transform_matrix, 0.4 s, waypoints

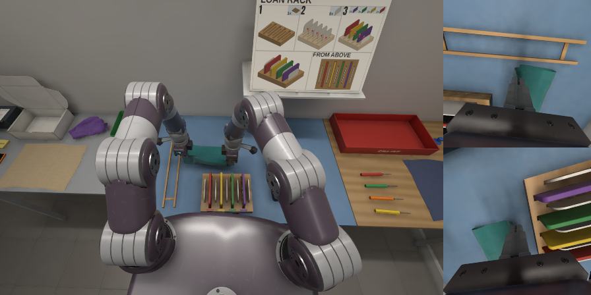R 451 -4 872, -4 0 -100, -100 0 4, 2. L 466 216 878, 1 0 -100, 100 0 1, 2. Base. Head 5 57. Camera 13 7 1678, 54 4 -84, 8 -100 0
right matrix: 0.002 -0.999 -0.045 0.451 -1.000 -0.002 0.002 -0.004 -0.002 0.045 -0.999 0.872; gripper: 0.002
left matrix: 0.001 1.000 0.008 0.466 1.000 -0.002 0.003 0.216 0.003 0.008 -1.000 0.878; gripper: 0.002
base: 0.000 0.000 0.000
head: 0.080 0.998

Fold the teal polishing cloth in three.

right matrix: 0.004 -1.000 0.004 0.478 -1.000 -0.004 0.006 -0.004 -0.006 -0.004 -1.000 0.872; gripper: 0.000
left matrix: 0.001 1.000 0.009 0.487 1.000 -0.001 0.003 0.216 0.003 0.009 -1.000 0.874; gripper: 0.001
head: 0.081 0.998
